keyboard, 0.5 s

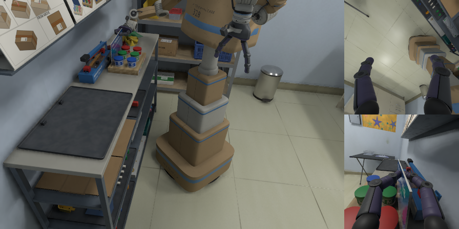R -301 545 1491, -20 -6 -98, -97 -10 21, 0, tips 0 -7 145, 0 8 145. L 246 376 819, 0 100 0, -62 0 78, 126, tips 0 75 146, 0 -74 147. Base. Camera 722, 4 62 79, 100 -6 0

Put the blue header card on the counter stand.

R> a2 w1
